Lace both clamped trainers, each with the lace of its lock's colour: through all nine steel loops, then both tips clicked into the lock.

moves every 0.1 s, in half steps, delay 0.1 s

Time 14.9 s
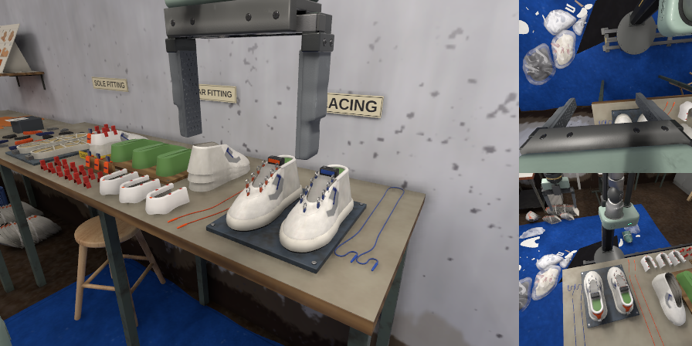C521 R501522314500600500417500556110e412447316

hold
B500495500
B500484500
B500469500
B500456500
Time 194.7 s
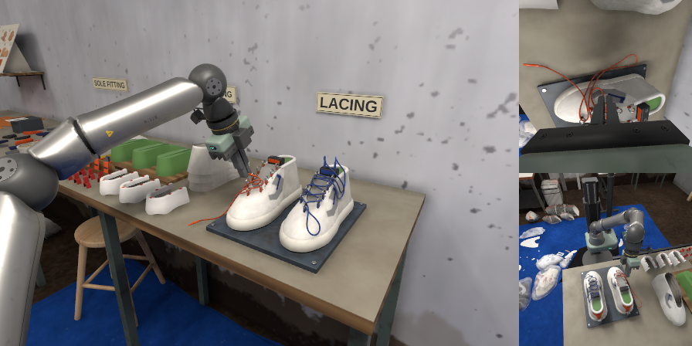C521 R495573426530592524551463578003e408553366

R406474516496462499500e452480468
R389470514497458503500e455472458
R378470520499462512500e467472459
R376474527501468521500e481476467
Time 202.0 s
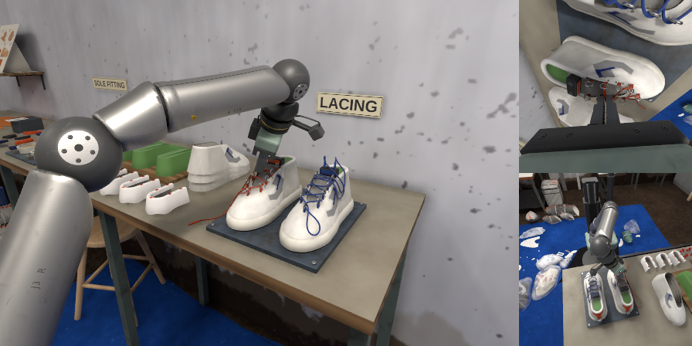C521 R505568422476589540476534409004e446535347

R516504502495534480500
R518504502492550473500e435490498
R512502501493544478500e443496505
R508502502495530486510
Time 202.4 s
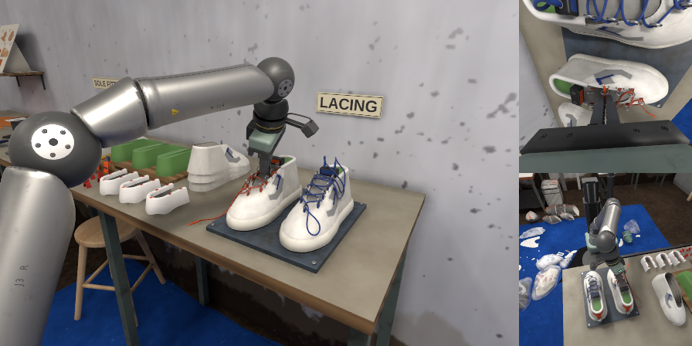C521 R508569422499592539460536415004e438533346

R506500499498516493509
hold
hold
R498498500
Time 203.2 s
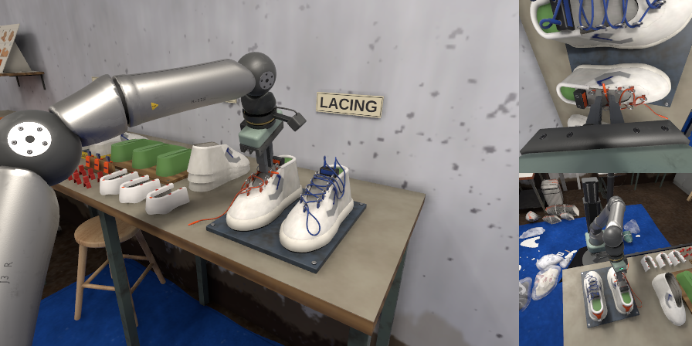C521 R509567422509593536451536421013e433533346

R518492486508500510500
R510500494
R505502497
hold
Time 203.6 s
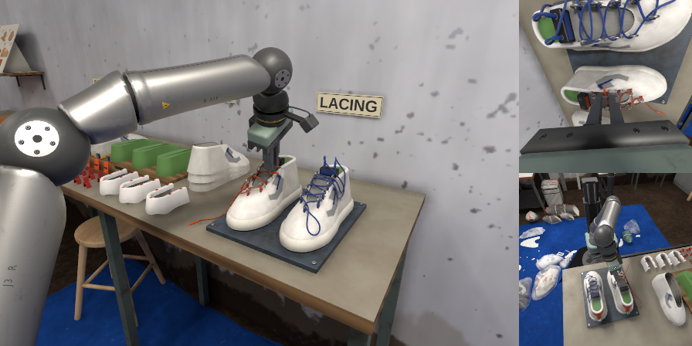C521 R511565419503591541448537423013e437532344

hold
hold
R510510500508492516500
R518522500518486529500
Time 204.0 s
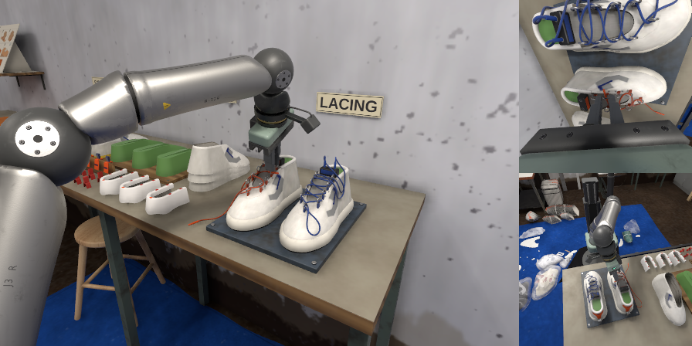C521 R512565419501591542448536423013e438532344

R520530501513492522500
R506528508506496508500
R504522509e499508512
R503510503500500500488
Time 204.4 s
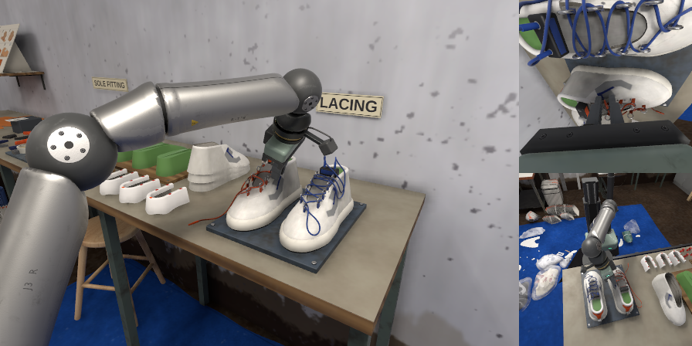C521 R515571420487586549448536422013e446534345

hold
R500502500
hold
hold
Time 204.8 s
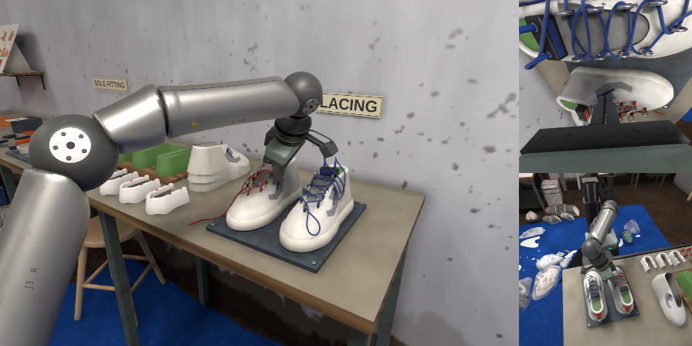C521 R515572420487586549448536422003e446534346

hold
R513500491
R525498481500506500500
R533486473496534499500
R530474468494562501500
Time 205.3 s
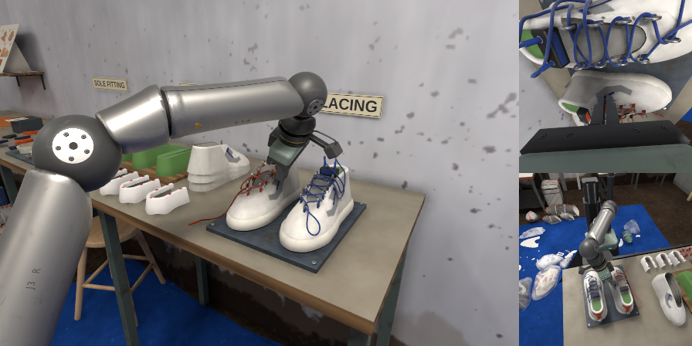C521 R518572418488586549447536423003e447534346

R510474478498582510500e443484490
R487480493503592521500e433488496
R470482505508594527500e430494501
R468486507510596527500e432504510
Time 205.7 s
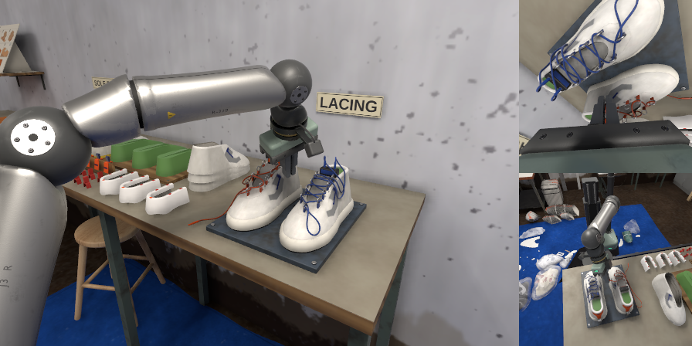C521 R520567414509587548411528465003e436531344

R466492514509596529500e435516521
R467496519511594530500e442524533
R468500523515594530500e449532539
R467500527520594529500e455538541
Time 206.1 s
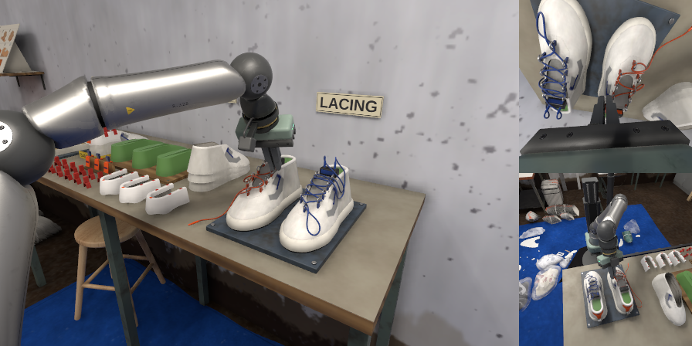C521 R513565416524587543407508537003e422534348

R463500532520594529500e463542542
R460502536519592531500e471544544
R457502543521592532500e481546545
R451504548522590530500e490546543
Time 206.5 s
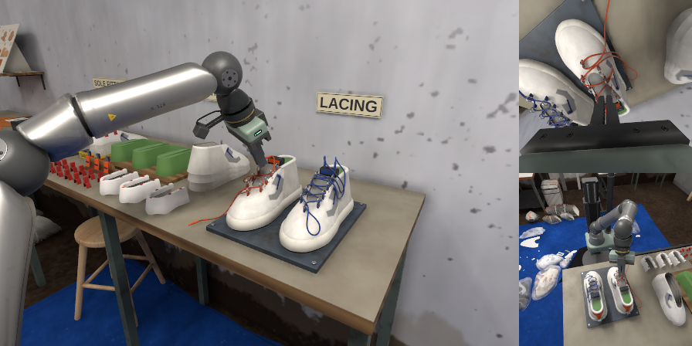C521 R505565423532588535455482588003e413543357

R442512562519582531500e501544539
R431518574517568533500e512534534
R415510572511534531500e512516517
R397496561506500526500e504498501
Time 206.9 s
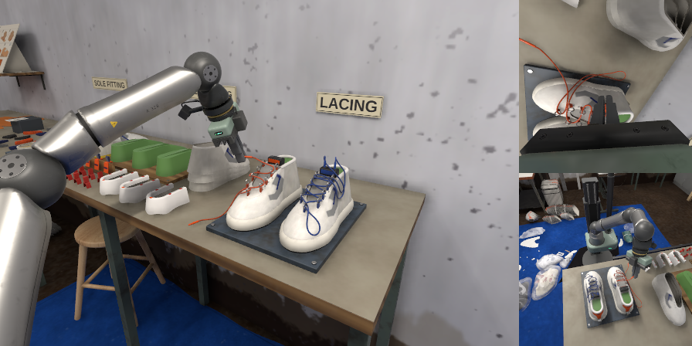C521 R492567436530591528519466592003e413552366

R386486553505484522500e498490491
R377482550503476521500e499488487
R392482538505474522500e503486488
R421490520502472519500e506488491
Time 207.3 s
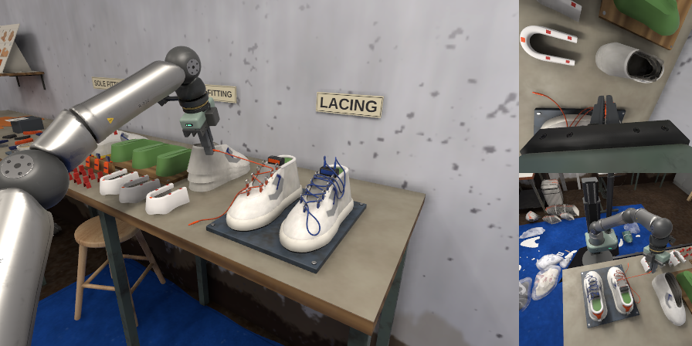C521 R469565448513594530520467592003e414551365

R473512493488466499500e502500500
R522540470477460478500e487514509
R559570451471458466500
R577590438470456464500
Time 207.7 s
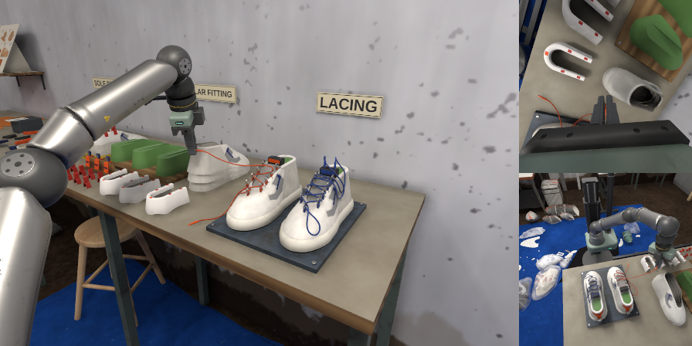C521 R462568447507597524496476597003e413552366

R571600437475446467500
R556598440483436475500e437510487
R527578447491438486500e446496475
R502554457498450493500e461482468
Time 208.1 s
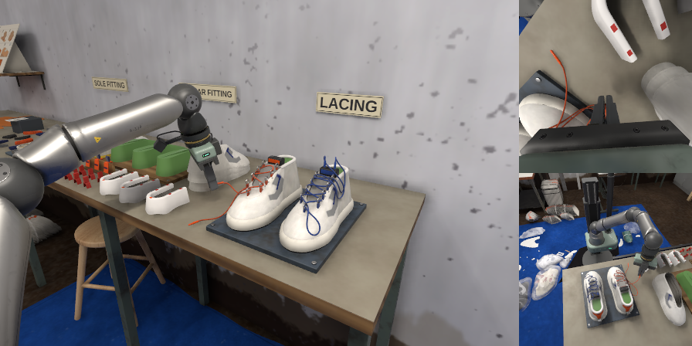C521 R476589434522597514454497589003e401555365

R488528472500472498500
R485512484500490500510
R491502494498498500509
R497500497
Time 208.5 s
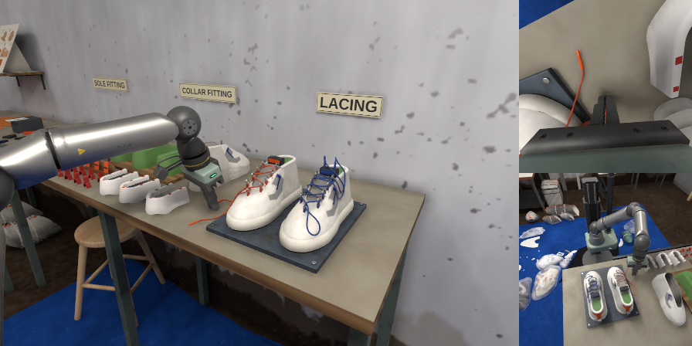C521 R475596428521596519434500575008e394552359

hold
R500498500500500502500
R500486502491500512500
R503472503483500520500
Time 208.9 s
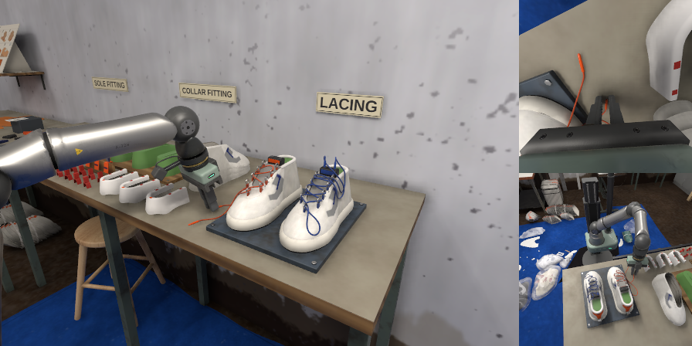C521 R475596427520596518434500575012e394552359

R524472518491502510500
R538480532505500495500
R525490523
hold
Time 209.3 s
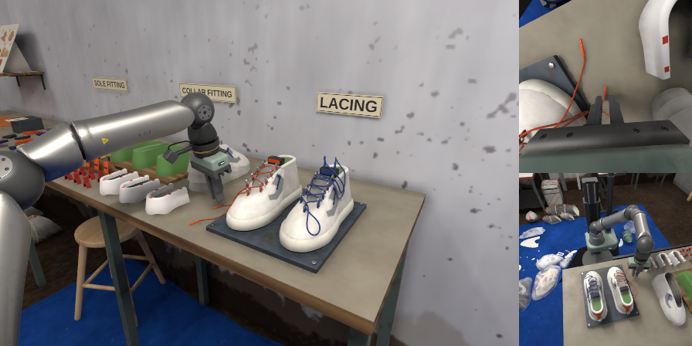C521 R479591431514598513434500575012e405552363

R501500502
hold
R500502500500504500500
R502512499500516500500e491516510
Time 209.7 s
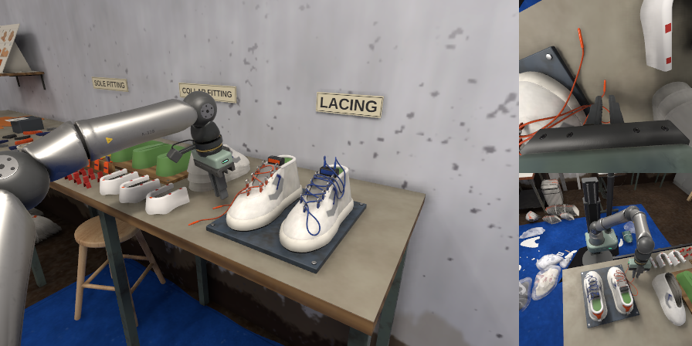C521 R480591432515598514434500575012e406552364

R504524499500524498500
R504528501500518498500
R502524500
R500518500
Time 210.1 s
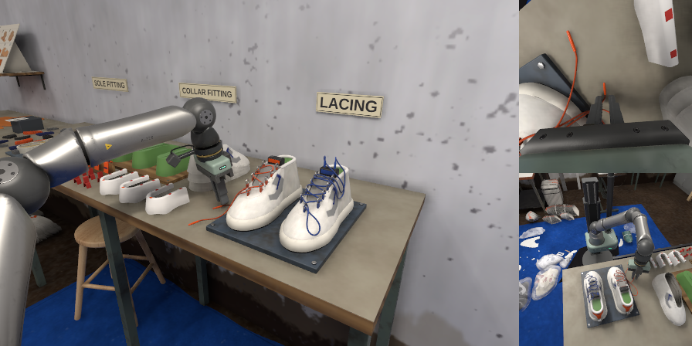C521 R481595432518598512444500583012e404555366

R498508500
hold
R500502500
R500500500500500500488
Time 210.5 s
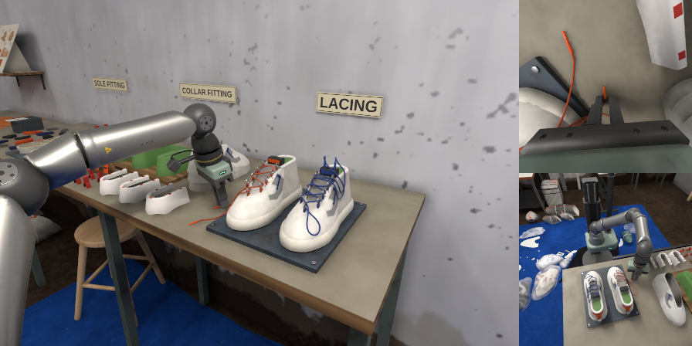C521 R481597432518598512444500583012e404556366

hold
hold
hold
hold
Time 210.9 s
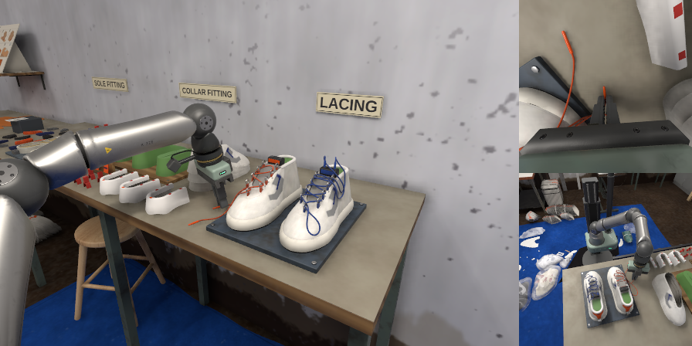C521 R481597432518598512444500583004e404556366

hold
hold
hold
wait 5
R500474500
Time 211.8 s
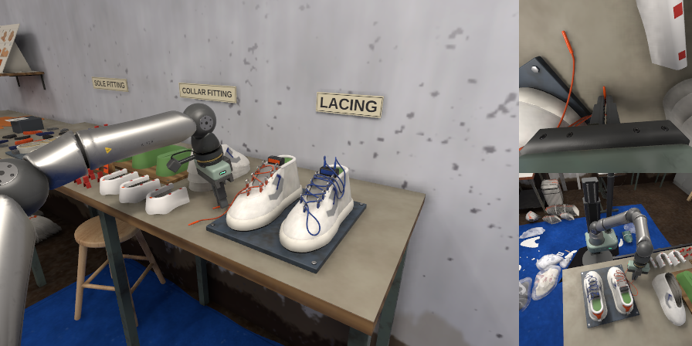C521 R481597432518598512444500583004e404556366

R503446503502498499500
R518424513513492489500e512478486
R533414525526484479500e503476480
R553412529533480473500e504470476
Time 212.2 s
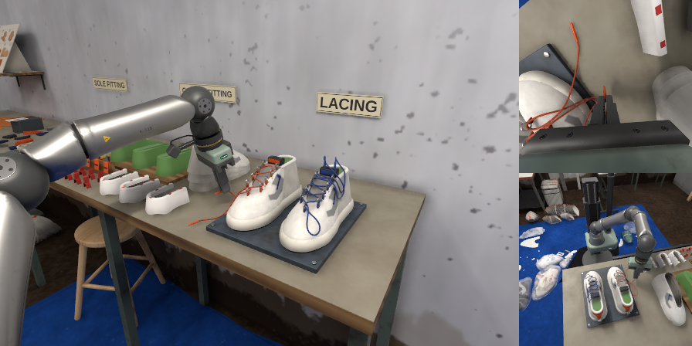C521 R483584434522596519441498581004e406552364

R564422524533476473500e510468476
R560436490519470480500
R553448451505472487500
R561468437506504499500
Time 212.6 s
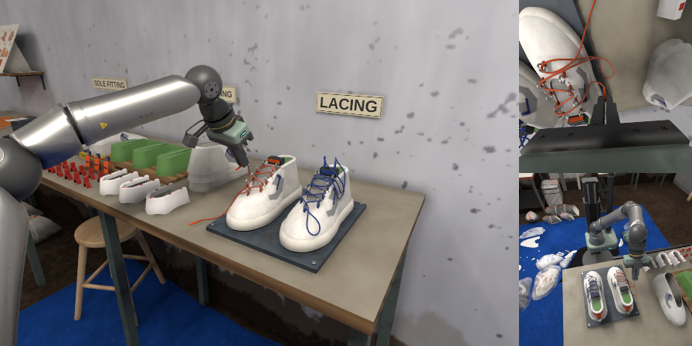C521 R496568434531586542425495566004e409545358

R567488444512544511500e517500504
R552498465516570518500e507526529
R527498484518584521500e499538539
R515496496520588519500e502544544
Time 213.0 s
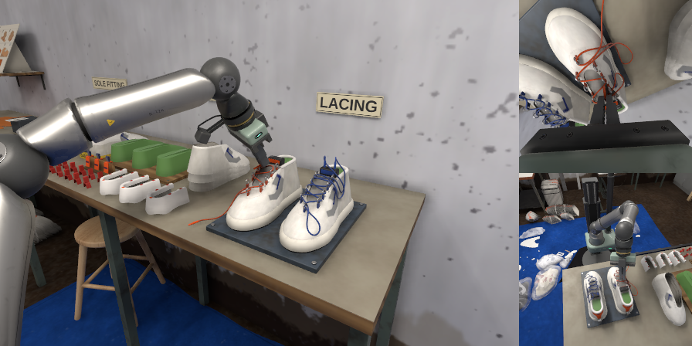C521 R508565424537585537454482587004e412543358

R513496499520590519500e510544542
R515496497519592515500e523546543
R515496497514592510500e535546541
R513498499511592507500e552546539
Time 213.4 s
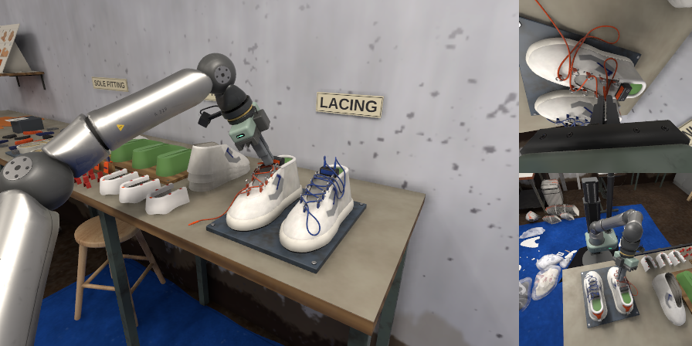C521 R511564424547586520523467592004e415553367

R511500498509588504500e564538534
R507508504505556503500
R504514507
R501510504
